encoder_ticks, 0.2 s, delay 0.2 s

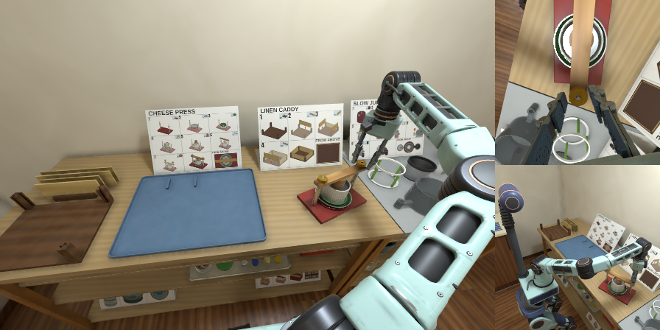R joints 69 69 90 60 108 -100 -134, 521 -376 179, 0 -1 -100, 80 61 0, 42. Torso joints 285. Base. Head -7 40. Camera 4 125 632, 77 -9 -64, -12 -99 0
2830,2835,3069,2734,3277,913,521,42,285,0,0,2048,1969,2498

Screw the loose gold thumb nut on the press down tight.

2825,2837,3069,2729,3276,908,413,24,285,0,0,2048,1969,2498
